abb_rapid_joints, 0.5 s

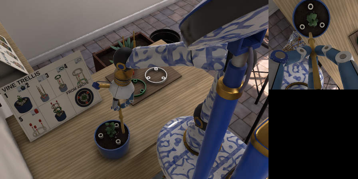R joints 4 -14 43 119 9 62 99, 303 237 317, 15 8 -99, 44 -90 -1, 7, tips 0 -12 146, 10 6 147, -9 5 147. Torso joints 592. Base. Camera -258 543 1101, 56 -38 -74, -60 -80 -5
MoveAbsJ [4.5,-13.6,43.3,119.0,8.8,61.6,99.3], vmax, fine, tool0;
g_MoveTo 7.0;
Set_thumb [0.0,-12.2,146.2];
Set_index [9.9,5.7,147.4];
Set_middle [-9.5,5.5,147.1];
Set_torso [591.9];
Set_base [0.0,0.0,0.0];

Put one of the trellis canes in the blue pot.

MoveAbsJ [4.0,-12.9,44.4,118.7,8.8,61.2,100.1], vmax, fine, tool0;
g_MoveTo 0.0;
Set_thumb [0.0,-5.4,143.0];
Set_index [-1.4,0.0,141.3];
Set_middle [1.3,0.5,141.3];
